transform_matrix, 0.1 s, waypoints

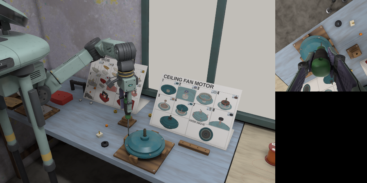R 329 -459 1039, 1 0 -100, 55 84 1, 31. Base. Camera -385 -944 1569, 76 46 -47, 51 -86 -2
matrix: -0.836 0.548 0.007 0.329 0.549 0.836 0.003 -0.459 -0.004 0.006 -1.000 1.039; gripper: 0.031
base: 0.000 0.000 0.000

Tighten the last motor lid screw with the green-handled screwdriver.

matrix: -0.958 0.286 0.002 0.336 0.286 0.958 0.005 -0.459 -0.001 0.006 -1.000 1.040; gripper: 0.022
